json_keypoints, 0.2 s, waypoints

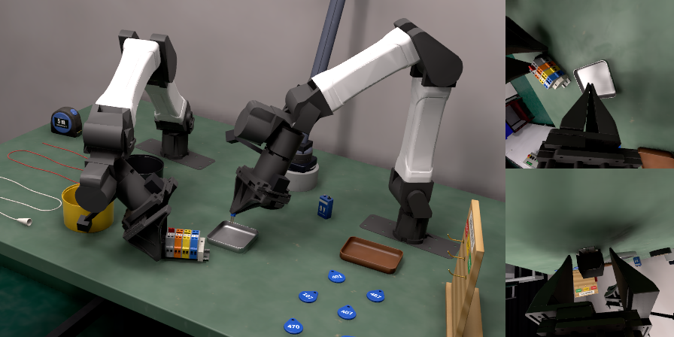R 429 -60 17, -36 60 -72, -87 -49 2, 65. L 288 16 62, 34 -22 -92, -80 45 -40, 3. Camera 1333 637 740, -78 -44 -44, -52 85 8
{"right": {"points": [471.8, -131.2, 103.4, 465.9, -38.6, 16.1, 391.8, -80.8, 18.1]}, "left": {"points": [247.0, 41.9, 171.4, 278.5, 20.9, 57.0, 296.8, 10.6, 66.2]}}

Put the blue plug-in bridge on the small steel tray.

{"right": {"points": [474.7, -130.2, 128.1, 471.0, -37.9, 40.5, 395.8, -78.3, 42.7]}, "left": {"points": [246.8, 42.4, 161.5, 279.5, 21.5, 47.5, 295.4, 12.4, 55.5]}}
